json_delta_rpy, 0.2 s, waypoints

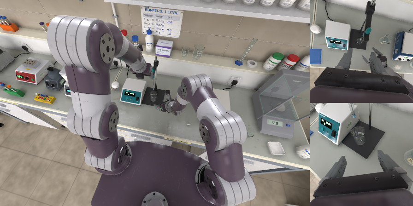R 492 79 107, 51 47 -72, 68 -73 0, 94. L 493 178 357, 42 -9 -90, -3 -100 8, 52. Camera 11 17 885, 52 12 -85, 23 -97 0

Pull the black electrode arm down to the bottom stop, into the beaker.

{"right": {"position": {"x": -46.7, "y": -44.2, "z": 25.7}, "rotation": {"roll": -3.8, "pitch": 4.0, "yaw": -0.2}}, "left": {"position": {"x": 30.4, "y": -4.1, "z": 0.2}, "rotation": {"roll": -0.3, "pitch": -0.5, "yaw": 0.4}}}
